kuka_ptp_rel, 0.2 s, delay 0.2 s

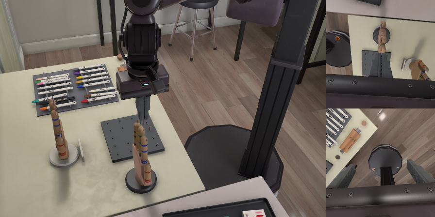R joints 155 -5 -135 97 -28 59 -161, 442 37 1143, 0 0 -100, 0 -100 0, 110. L joints 35 130 -60 92 -71 31 17, 185 672 1051, 0 0 -100, 76 65 0, 0. Torso joints 738. Base. Camera -82 1253 1626, 26 -71 -66, -93 -37 3

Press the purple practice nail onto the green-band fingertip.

R: PTP_REL {A1 -0.04, A2 -0.10, A3 0.02, A4 -0.11, A5 -0.01, A6 0.05, A7 0.03}
L: PTP_REL {A1 -0.07, A2 -0.10, A3 -0.01, A4 -0.16, A5 0.01, A6 0.03, A7 -0.07}
